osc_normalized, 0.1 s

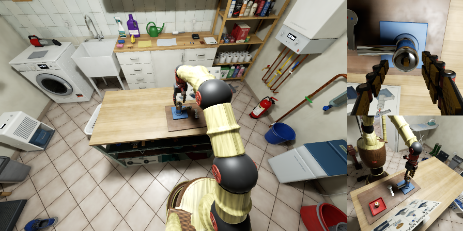R 699 281 1022, 0 0 -100, -41 91 0, 60. Camera 53 210 1736, 57 11 -82, 19 -98 0

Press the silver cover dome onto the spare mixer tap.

[-0.003, -0.001, 0.003, 0.000, 0.000, 0.000, 0.09]
